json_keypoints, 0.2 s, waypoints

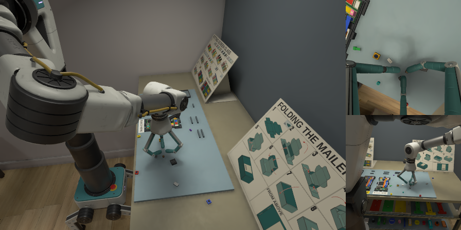R 429 -234 11, 0 0 -100, 4 -100 0, 18, tips 0 -15 167, 13 8 168, -13 8 167. Base. Camera 432 -774 633, 6 79 -61, 99 -11 -4
{"arm": {"points": [428.4, -234.1, 131.4, 428.1, -214.5, 11.4, 429.7, -252.7, 11.3], "thumb": [0.0, -15.3, 167.2], "index": [13.4, 8.1, 167.6], "middle": [-13.4, 7.9, 167.3]}, "base": [0.0, 0.0, 0.000]}

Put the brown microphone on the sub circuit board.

{"arm": {"points": [425.7, -241.5, 124.9, 423.2, -222.8, 4.9, 428.2, -261.0, 5.0], "thumb": [0.0, -15.4, 167.3], "index": [13.0, 7.6, 166.9], "middle": [-13.3, 7.5, 167.1]}, "base": [0.0, 0.1, 0.000]}
